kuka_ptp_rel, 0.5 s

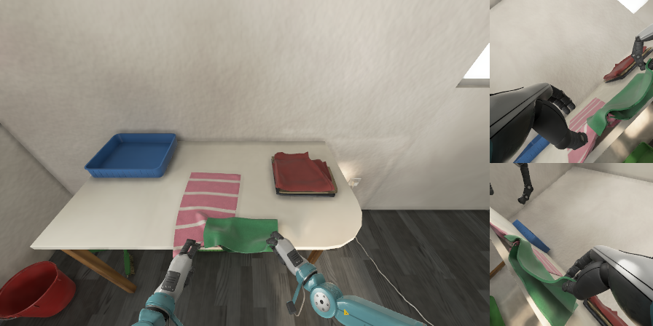R joints 12 35 -66 86 -105 -32 139, 405 -92 65, 61 37 -70, 60 36 71, 0, tips 15 40 124, 21 54 125, 2 53 124. L joints -31 17 -20 114 -85 -15 91, 336 155 117, 63 -11 -77, -76 14 -64, 51, tips 14 -14 124, 21 -80 125, 4 -80 125. Torso joints 449. Base. Head 0 42. Camera 113 0 712, 74 0 -67, 0 -100 0

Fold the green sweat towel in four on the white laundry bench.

R: PTP_REL {A1 -1.33, A2 -2.58, A3 10.98, A4 6.42, A5 26.82, A6 11.64, A7 -29.62}
L: PTP_REL {A1 -0.01, A2 0.00, A3 0.00, A4 0.08, A5 0.26, A6 0.00, A7 -0.28}
L: GRIP(51.5)
